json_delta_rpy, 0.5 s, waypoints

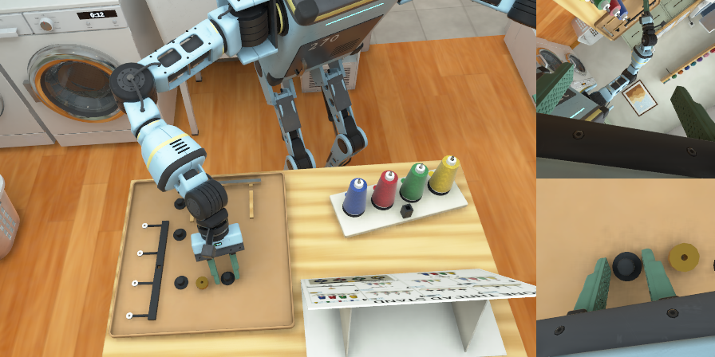R 538 -556 26, 49 -11 -87, -20 -98 1, 36. L 616 184 317, -27 -89 -38, 50 -46 73, 110. Base. Camera 954 -587 1008, -52 20 -83, 44 89 -6

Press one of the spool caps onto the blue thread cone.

{"right": {"position": {"x": -0.5, "y": 0.3, "z": 0.2}, "grip": 0.00}, "left": {"position": {"x": -0.2, "y": 0.0, "z": -0.2}}, "base": {"forward": -0.1, "left": 0.2, "turn_left": 0.0}}
